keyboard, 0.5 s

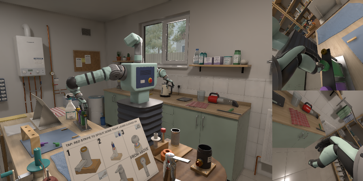R 382 282 1818, 0 100 0, 100 0 -1, 40, tips 12 13 104, 18 66 105, 3 66 105. L -461 404 1347, -1 100 0, -90 -1 43, 13, tips 14 -27 104, 18 -55 105, 4 -52 104. Base. Camera 571, 0 17 99, 100 1 0

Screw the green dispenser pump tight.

L> a1 r11 w1 e44 x13 thumb 3 -19 -4 index -1 13 -3 middle 0 6 -2
